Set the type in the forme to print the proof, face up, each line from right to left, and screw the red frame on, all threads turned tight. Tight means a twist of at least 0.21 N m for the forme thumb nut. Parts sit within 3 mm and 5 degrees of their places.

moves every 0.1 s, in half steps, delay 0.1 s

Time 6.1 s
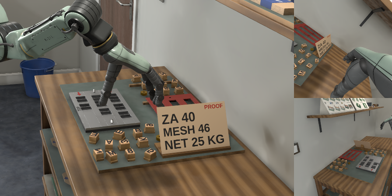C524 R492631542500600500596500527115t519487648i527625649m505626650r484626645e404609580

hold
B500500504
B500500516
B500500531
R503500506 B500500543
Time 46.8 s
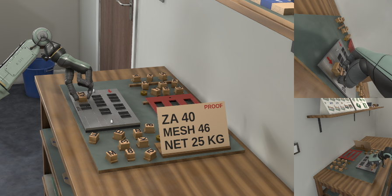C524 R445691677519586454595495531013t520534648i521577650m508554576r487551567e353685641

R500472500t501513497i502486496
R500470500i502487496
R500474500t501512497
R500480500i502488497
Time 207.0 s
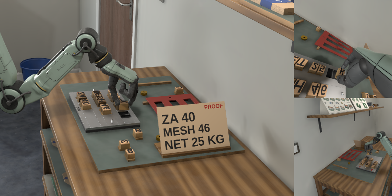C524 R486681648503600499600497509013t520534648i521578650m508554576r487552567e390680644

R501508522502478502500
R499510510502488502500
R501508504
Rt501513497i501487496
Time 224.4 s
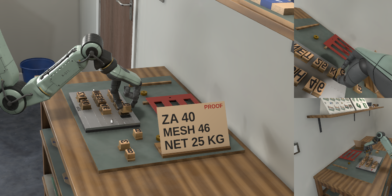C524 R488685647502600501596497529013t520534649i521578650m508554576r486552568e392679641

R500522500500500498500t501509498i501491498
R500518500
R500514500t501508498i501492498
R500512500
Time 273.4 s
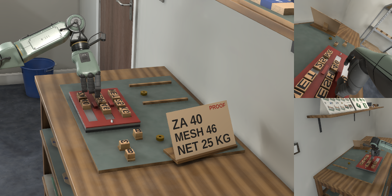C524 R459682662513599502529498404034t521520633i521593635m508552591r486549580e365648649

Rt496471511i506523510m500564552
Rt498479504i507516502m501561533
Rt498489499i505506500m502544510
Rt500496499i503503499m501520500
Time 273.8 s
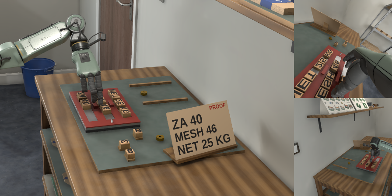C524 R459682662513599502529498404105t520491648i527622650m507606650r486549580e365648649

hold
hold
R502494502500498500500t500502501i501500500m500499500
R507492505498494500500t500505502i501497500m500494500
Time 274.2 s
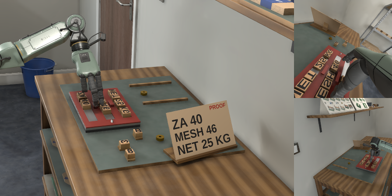C524 R459682662513599502529498404115t519487647i530621650m508626650r486549580e365648649

R519494520498486500500t500508501i500494499m500491500
R533502536498476502500t500510501i500493499m501489500
R554508553499462504500t500510500m501489500
R570510569497448505500t500510500i500495499m500489500
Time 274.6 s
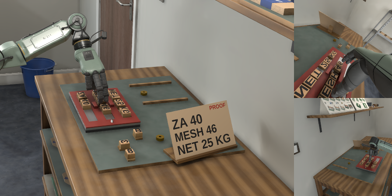C524 R463681666511599502539497408100t520495649i530613651m508617650r486549580e368648651

R582514581497438505500t500510500i500493500m500490500
R587514589496434503500t500510500i500491500m500490500
R589514591496432503500t500510500i500490500m500489500
R587514591496434503500t500509500i500490500m500489500
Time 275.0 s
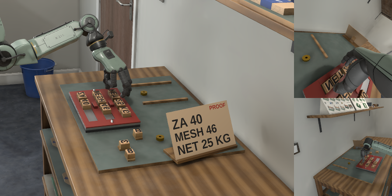C524 R480684683506600502575497434077t520508649i530605650m508603650r486549580e378645657

R580512582496440501500t500509500i500490500m500490500
R570510571496446499500t500509500i500495500m500495500
R556510557498456498500t500502500i500495500m500497500
R543512545500468498500t500502500i500496500
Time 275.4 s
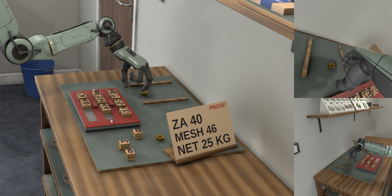C524 R497688701502600500597497474053t520520649i530593650m508591650r486549580e391641663

R526514527502480498500i500498499m500498499
R514514512502490498500t500509499i500496499m500495499r500500498
R505510503t500502500i500499500m500499500r500499500
R500504502t500504499i500497500m500499500r500500499
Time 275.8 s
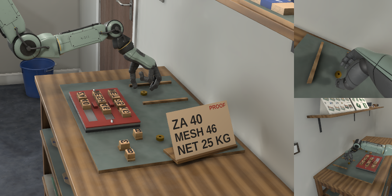C524 R504690707503600499600497491047t520523649i530589650m508588649r486549579e396638666

Rt500498500i500501500m500502500r500500501
Rm500502500
R500500500500498500500
hold
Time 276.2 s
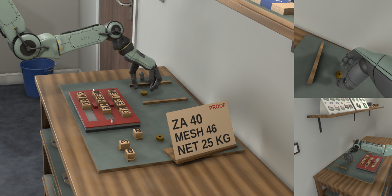C524 R504691707503600500600497491046t520524649i530589650m508589649r486548579e396638666

Rt500499500
hold
R500502500t500502500i500499500m500499500
R498512498t500506500i500496500m500495500
R495524497t500509500i500492500m500492500
R495526497t500510500i500490500m500490500
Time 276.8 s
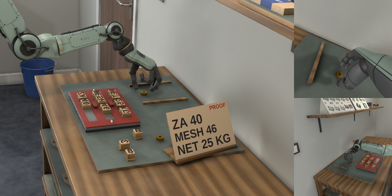C524 R504692707503600500600497492043t520526649i530588650m508588649r486548580e396639665

R500520498t500510500i500489500m500490500
R500510500t500500499i500501500m500499500
R500504500t500506498i500498499m500498499r500500498
R500504500t501512496i499495498m500496498r500500496
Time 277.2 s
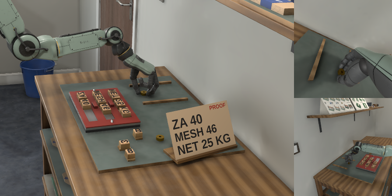C524 R504696707503600500600497492023t520535649i531578650m508577650r486548580e395639665

Rt502518495i499490498m499491497
Rr500500496
Rt501512497i499493498m500495498r500500497
R500498500t501515496i499492498m500495498r500500497
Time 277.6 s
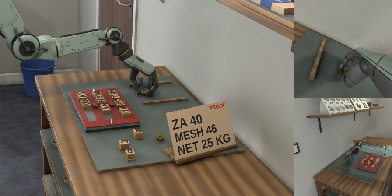C524 R504697707503600500600497492019t520539647i531577649m508575648r486548575e395639665

R500488500r500501497
R500472500t501509498i499495499m500497499r500501497
R490460497500494500500r500501497
R477458495500486500500i499494498r500501497
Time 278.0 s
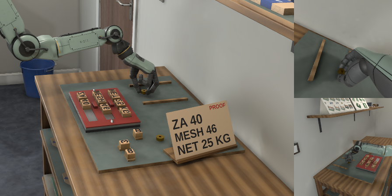C524 R504694707503600500600497492019t520539647i531577650m508576649r486549571e395639665

R454470488500470502500t501511497i499493498m500495499
R431480485500456502500t501513497i499492498r500501498
R414486480500446500500t501515496i499491498m500494498r500502499
R408488478500440500500t501516495m500493497
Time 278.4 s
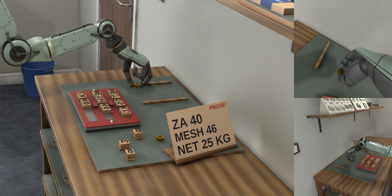C524 R494687705503600500599497513019t520538648i530577649m508575649r486550568e386643659

R406490479500438500500t501516495i499490497m499492497
R404488479500436502500
R408490480500438502500
R415492482500444502500
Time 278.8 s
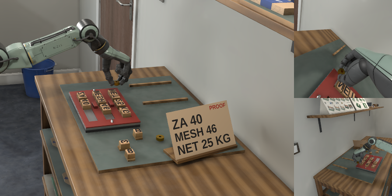C524 R473684700504600501583496556018t519539648i531577650m508575649r486552567e370647650

R429496484501454504500
R444500488501462504500
R463508493500474502500
R481514497500488502500
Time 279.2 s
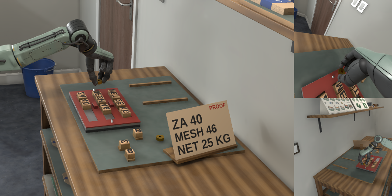C524 R457683697503600503557496582018t519539648i531577650m507575649r486552567e362648646

R494512497500496502500
R498506498500498502500t501513496i499492498m500495498
Rt501511497i499493498m500496499
hold
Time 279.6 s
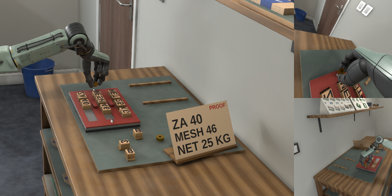C524 R455685697502600503552496585018t519539648i531577650m507575649r486552567e361648646

hold
hold
hold
R500510498
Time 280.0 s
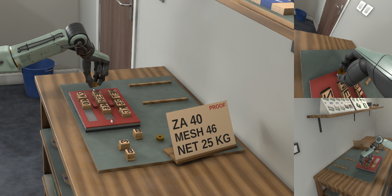C524 R455685697502600503552497585019t519538648i531577650m508575650r486552567e361648646

R499520496498502500500
R500518498498510500500
R500512500500522500500
R498508500500530500500
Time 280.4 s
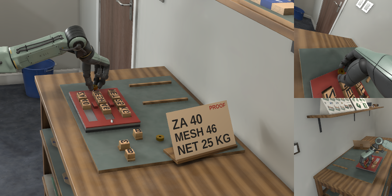C524 R455688696501600502557497582019t519538648i531577650m508575650r486552567e360648646

R498504500500536500500
R498502500500544498500t502513497i498492498m500494498
R498502500500552498500t502511497m500495498
R498504500500554500500t502513496
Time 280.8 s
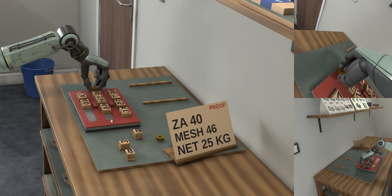C524 R455689696502600502579497561018t519539648i530577650m508575650r486552567e354648644

R498504500500552500500t502515496i499490498m500494498
R498502500500538500500t502517495i499489497m500493497
R500502500500518500500
hold
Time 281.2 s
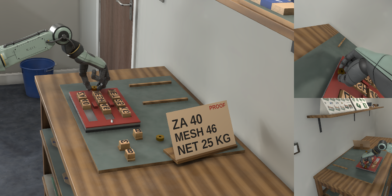C524 R454689696503600501595497533018t519539648i531577650m508575649r486552567e351648642

Rt502515495i498491497m500494498
Rt502516495
R495504495t501508498i499495499m500497499
R486504488t500500501i501500500m500500499
R501504492t500499500m500500499
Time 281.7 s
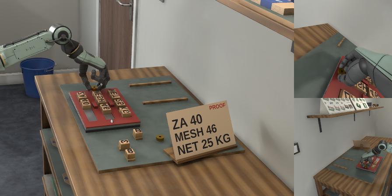C524 R454689696503600502595496532019t520540648i531578650m508576650r486552567e351648642

R527506504t499497500i499498499m500499499
R524504531t500497500i499498499
R503500562m500501500
R476500558t504508498
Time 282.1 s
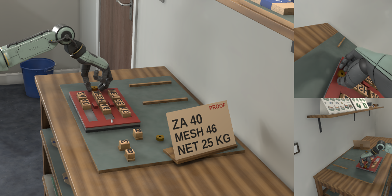C524 R456690699502600501595498532030t516528649i531578650m508576649r486552567e354648643

R454498518t503510498
R463498469t501501500m500501501r500498505
R499498434t500498501r500499506
R532500443t500497501r500499506
